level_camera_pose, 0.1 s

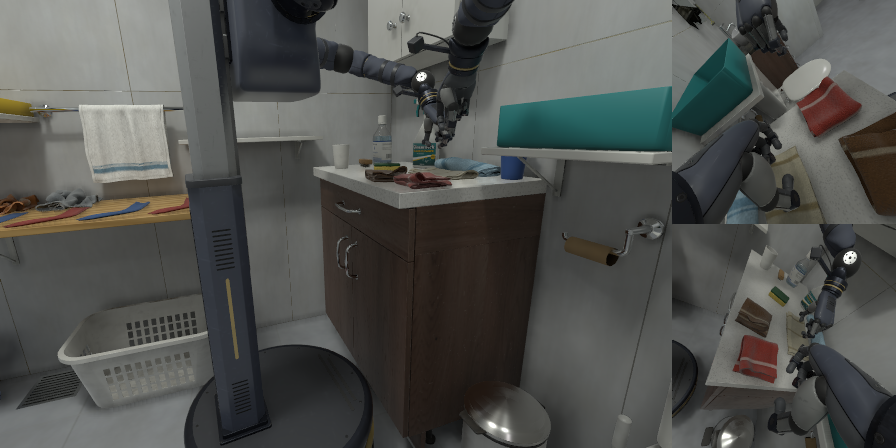R 254 2 796, 0 100 1, 9 -1 100, 24, tips 17 20 106, 17 75 108, 6 44 75, -10 40 66, -21 39 60. L 297 50 1028, -2 100 5, -35 -5 94, 25, tips 17 -19 106, 17 -74 108, 6 -44 74, -10 -40 66, -21 -39 60. Base. Camera 1000, -1 26 97, 100 3 0
R563500449500600501509499600024t500500500i500500500m500500500r500500500l500500500 L574513507498600505465495594025t500500500i500500500m500500500r500500500l500500500 B500500500

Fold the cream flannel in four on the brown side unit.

L578515506498600506467493594025t500501500
